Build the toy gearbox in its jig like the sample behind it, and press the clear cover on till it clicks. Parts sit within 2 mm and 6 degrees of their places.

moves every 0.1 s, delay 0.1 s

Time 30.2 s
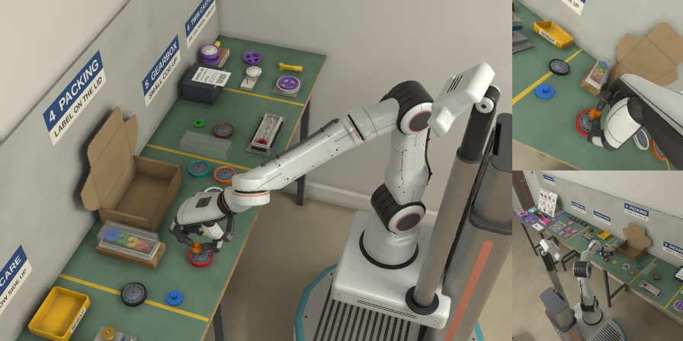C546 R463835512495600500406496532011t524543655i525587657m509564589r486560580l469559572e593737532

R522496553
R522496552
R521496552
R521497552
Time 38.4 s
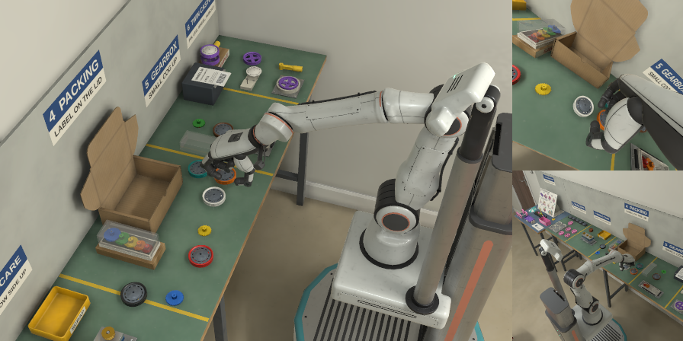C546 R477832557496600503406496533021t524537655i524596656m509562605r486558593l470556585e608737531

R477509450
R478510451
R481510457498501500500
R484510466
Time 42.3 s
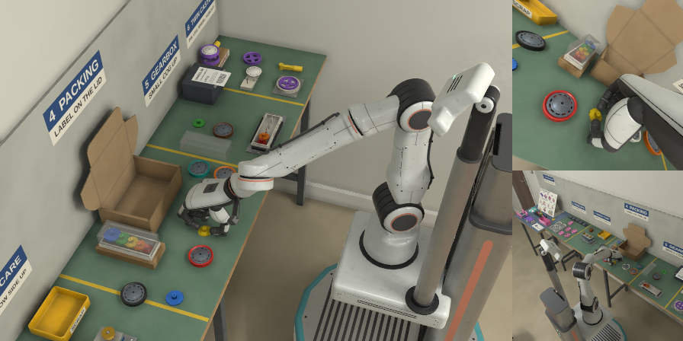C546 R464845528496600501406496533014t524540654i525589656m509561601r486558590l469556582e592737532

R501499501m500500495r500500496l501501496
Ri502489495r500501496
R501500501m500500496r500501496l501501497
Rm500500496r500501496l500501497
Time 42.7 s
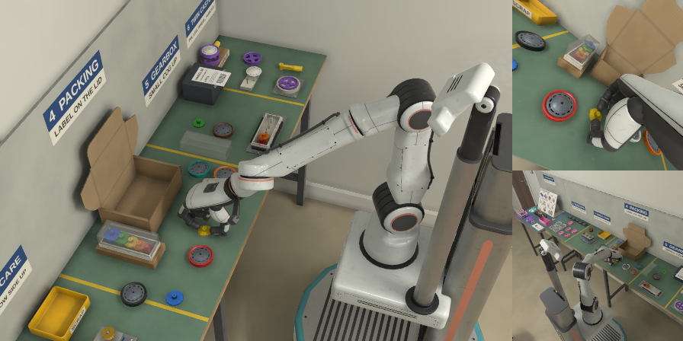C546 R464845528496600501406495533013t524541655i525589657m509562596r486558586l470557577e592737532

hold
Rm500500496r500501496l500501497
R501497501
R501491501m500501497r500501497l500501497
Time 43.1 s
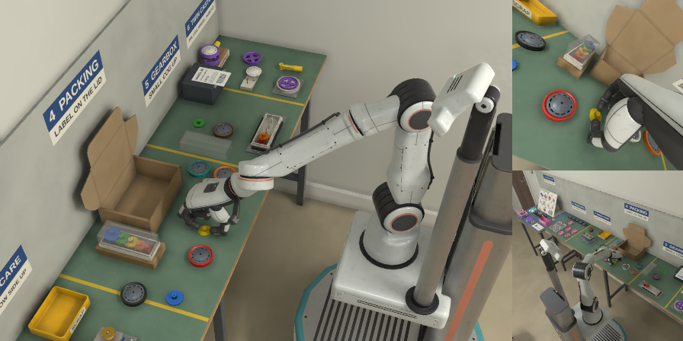C546 R464844528496600501406496533013t524541655i525589657m509562591r486559581l469559574e592737532

R504486506m500502498r499502498
R508486517
R513487529
R517487538
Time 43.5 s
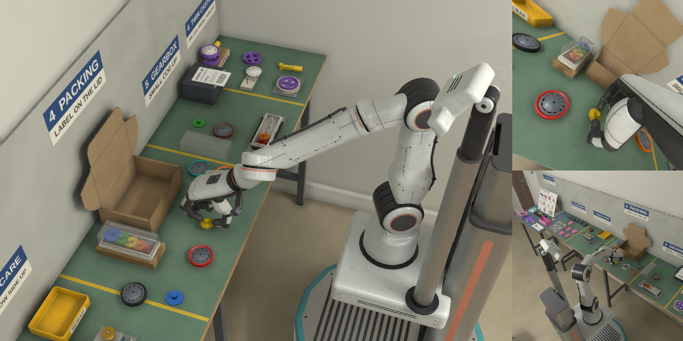C546 R467839535496600501406495534014t524541655i525589657m509564589r485560579l469559572e599737533

R520488544
R522490548
R523491550
R524492551501499499500
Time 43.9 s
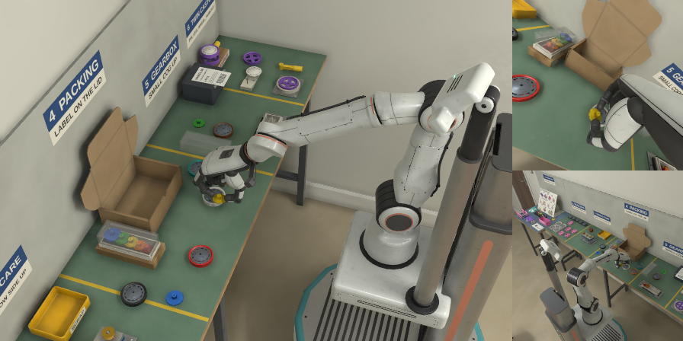C546 R477834555495600501406495534014t524541655i525589657m509564589r485561579l469559572e608737530

R523492550
R523493551
R523494551
R523496551
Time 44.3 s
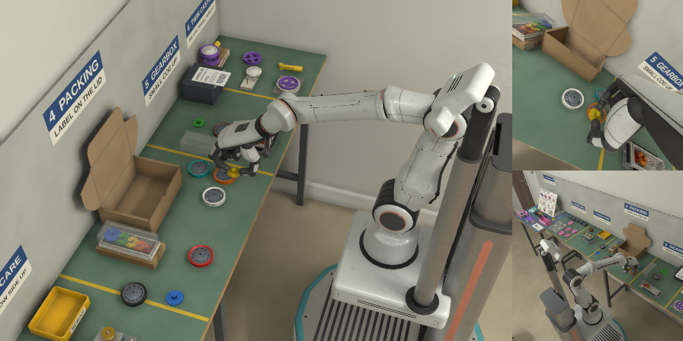C546 R488831580495600501406495533014t524541655i525589657m509564589r485561579l469559572e610738525

R523496551
R523497551
R523497551
R523499552
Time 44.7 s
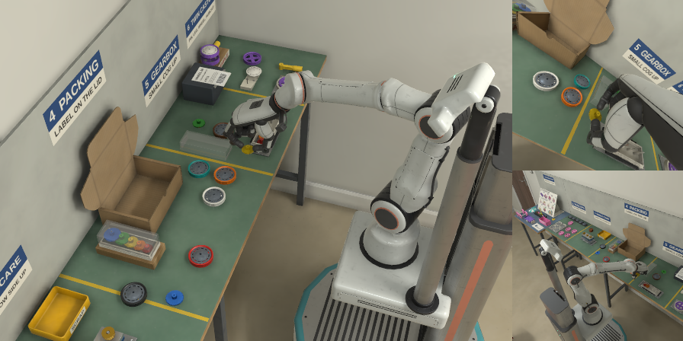C546 R497830599496600501406496533014t524541655i525589657m509564589r485561579l469559572e604737525

R522500550
R520501546
R518502541
R515504533
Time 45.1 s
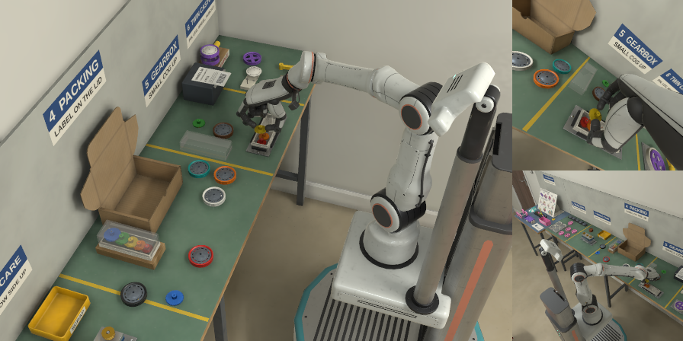C546 R505830619496600501406496533014t524541655i525589657m509564589r485561579l469559572e596737532

R510507522
R504510509
R501508501
R500504498501500500500
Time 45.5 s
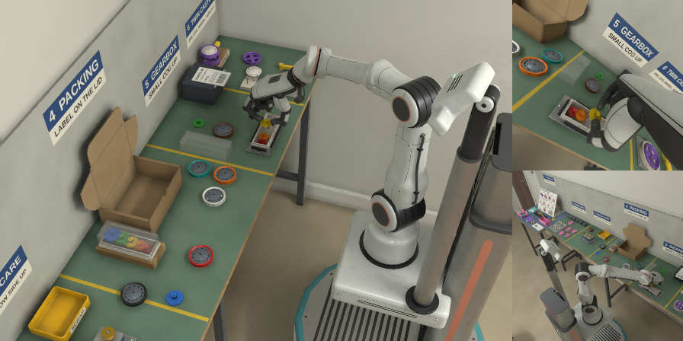C546 R508834625496600501406496533014t524541655i525589657m509564589r485561579l469559572e594737535

hold
hold
hold
hold
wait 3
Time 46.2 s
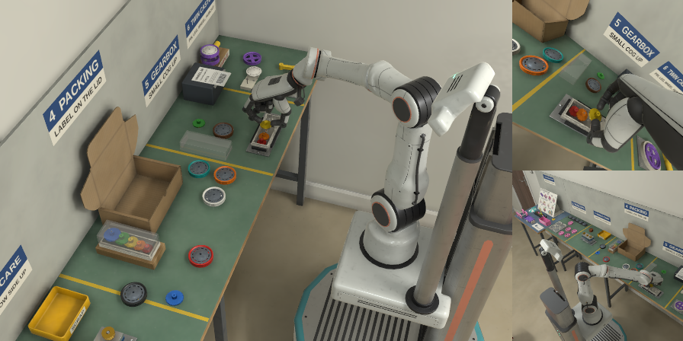C546 R508834625496600501406496533014t524541655i525589657m509564589r485561579l469559572e594737535

R500501499
R500503499
R500504500
R500503500
R501502500
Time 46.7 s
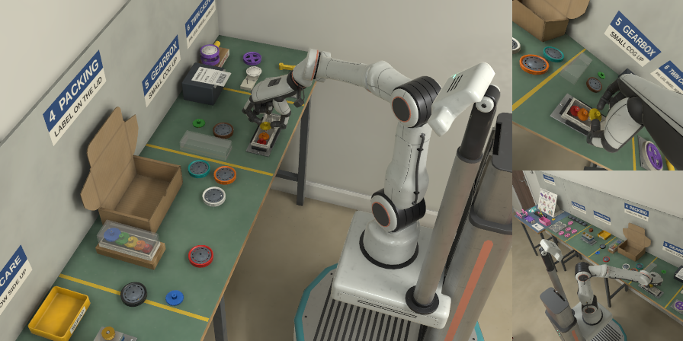C546 R508836625496600501406496533014t524541655i525589657m509564589r485561579l469559572e594737536

R501502500
R500503500
R500504500
R500506499
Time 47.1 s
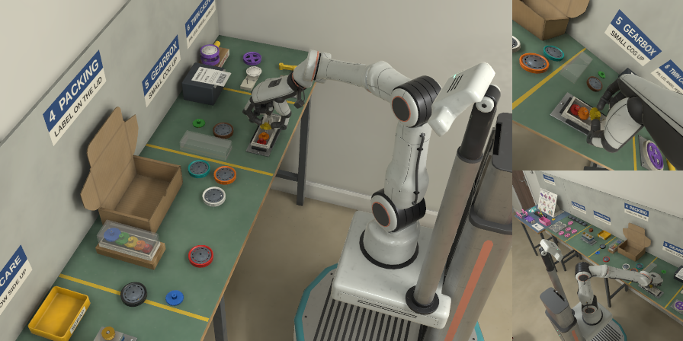C546 R508837625496600501406496533014t524540655i525589656m509564589r485561579l469559572e594737536

R500500500
hold
hold
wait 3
R500499500
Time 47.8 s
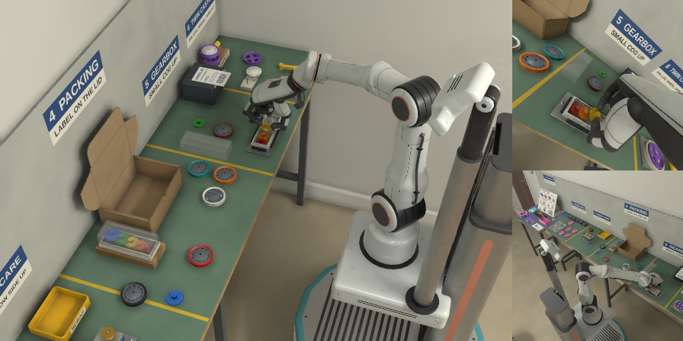C546 R508837625496600501406496533014t524540655i525589656m509564589r485561579l469559572e594737536

R499497499
R499494499
R500492500
R501493500
R501496500
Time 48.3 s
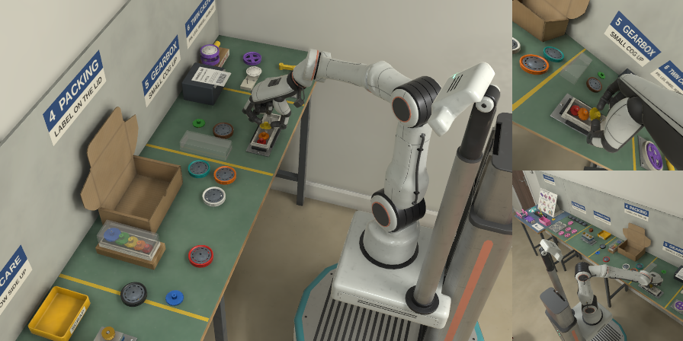C546 R508834625496600501406496533014t524541655i525589656m509564589r485561579l469559572e594737535

hold
hold
R500497500
R500495498
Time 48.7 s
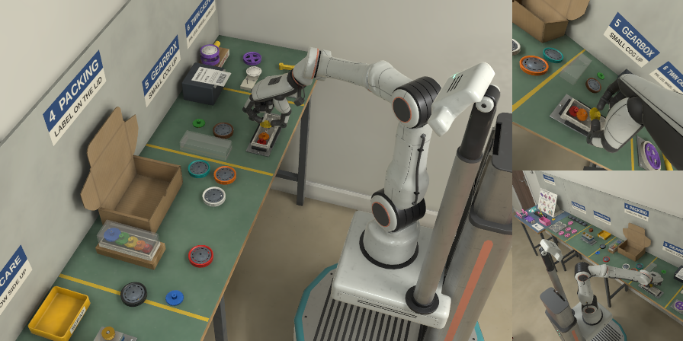C546 R508834625496600501406496533014t524541655i525589656m509564589r485561579l469559572e594737535

R498497487
R497501475
R495505465
R494508459
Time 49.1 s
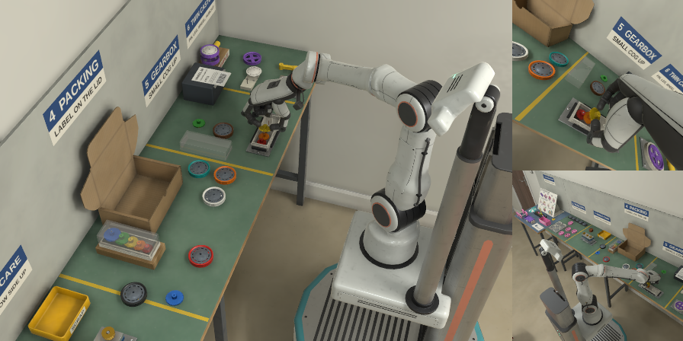C546 R507834616496600502406496533014t524541655i525589656m509564589r485561579l469559572e598737529

R494511457
R495512458
R495513463
R496512471
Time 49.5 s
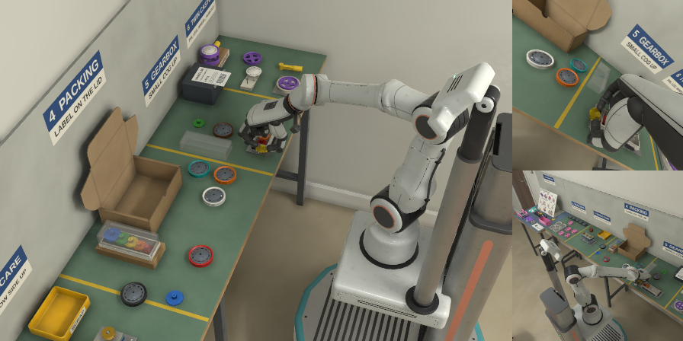C546 R504839598496600502406496533014t524541655i525589656m509564589r485561579l469559572e606738522

R498510484
R499508495
R500505500
hold
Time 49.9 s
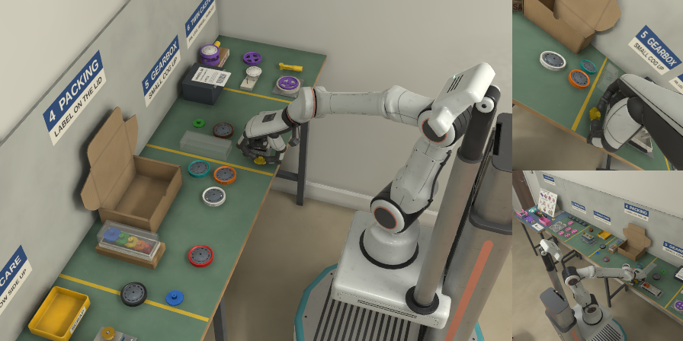C546 R503843593496600502406496533014t524541655i525589656m509564589r485561579l469559572e607738522

hold
R500500500
R500502500
R500504500
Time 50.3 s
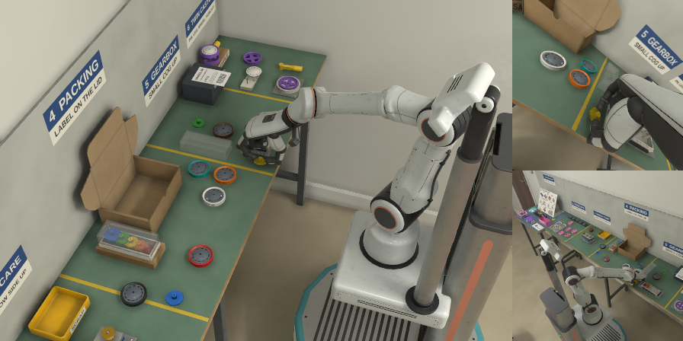C546 R503843593496600502406496533014t524541655i525589656m509564589r485561579l469559572e607738522

R500504500
R500504500
R500505500
R500504501
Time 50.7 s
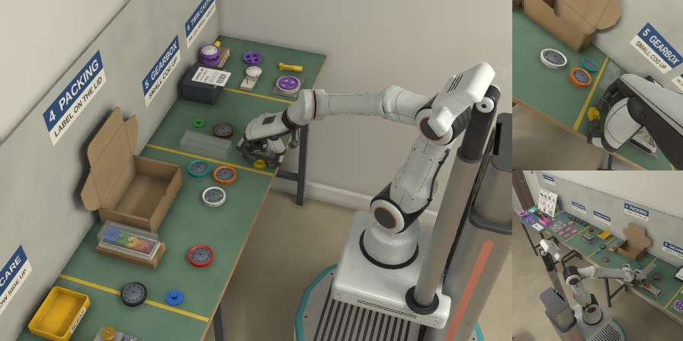C546 R503845593496600502406496533012t524542654i525588656m509564589r485561579l469559572e606738523

R501503500t502511496i502489495
R501499500
hold
R500500500
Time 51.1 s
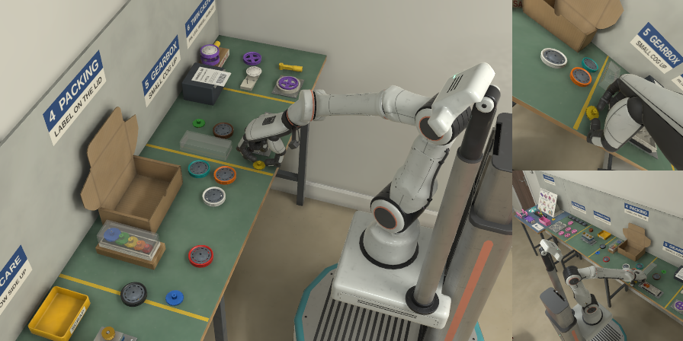C546 R503845593496600502406496533012t525542655i525588656m509564589r485561579l469559572e606738523

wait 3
Rt501505498i501495498
Rt501500500i500499500
Rt500499500i500501500
Rt500498500i500502500
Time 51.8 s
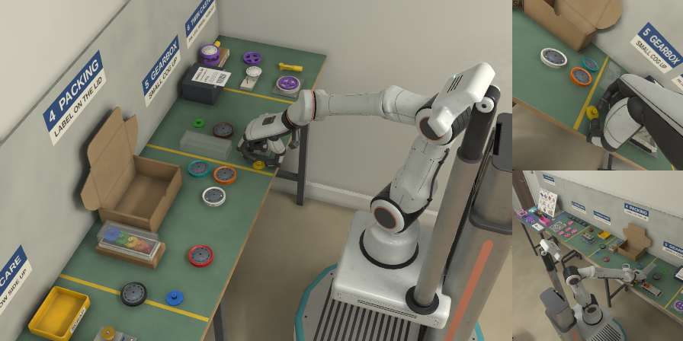C546 R503845593496600502406496533012t526542655i525588656m509564589r485561579l469559572e606738523

Rt500497500i500503500
Rt499496500i499504500
Rt499493500i499507500m500499506r500500504l501498505
Rt498493501m500498510r500498505
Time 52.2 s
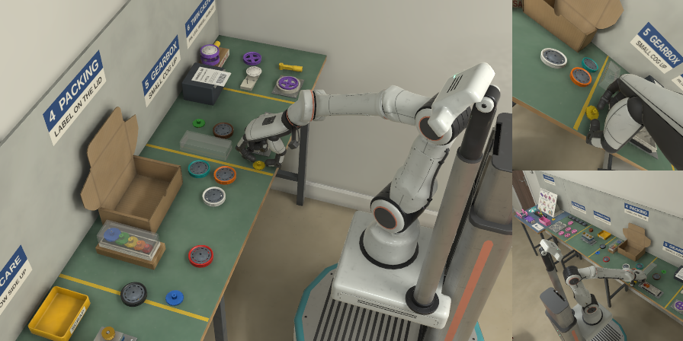C546 R503845593496600502406496533018t525538654i524593656m509563591r485560580l469559573e606738523

Rt498494501m500498511r500497510l501498508
Rm499500508l501499506
Rm499500506r500500505l500500504
Rr500500503l500500502
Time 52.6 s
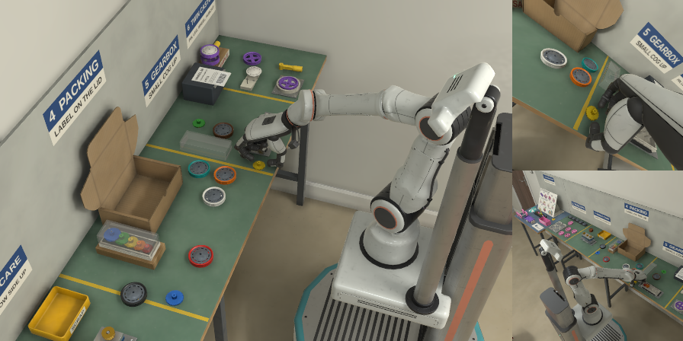C546 R503845593496600502406496533024t523534655i524596656m509562603r486558590l469556581e606738523

R501498500r500500503l500500502
R501496500t499500500m500500501l501500502
R500493501t500502500r500499502l501500502
R500490501t501504500l501499501
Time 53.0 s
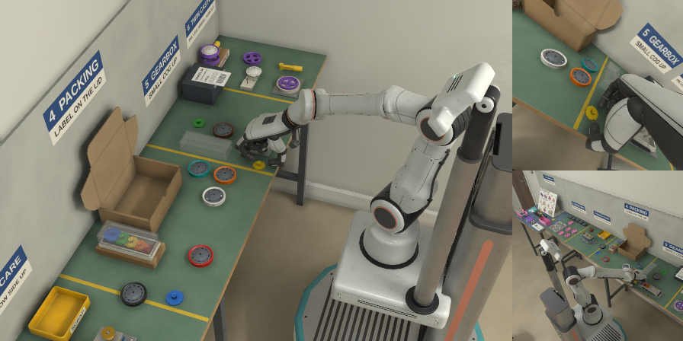C546 R503844594496600502406496533024t523533655i524597657m508561605r486557593l469556584e607738522

R500490500l501499501
R500493500
R500496500
hold
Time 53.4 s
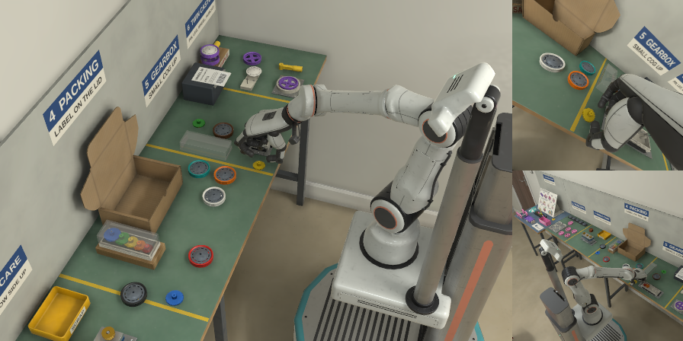C546 R503841594496600502406496533021t524537655i524597657m508561605r486557594l470555584e608738521

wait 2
R500500499t500500499i500499499
R499500497t500503499i500496499m500500498r500501498l500500498
R499501495t500500499i500499500m500501500r500501500l501500500
R499501494t500504499i500496499m500500498r500501498l500500498
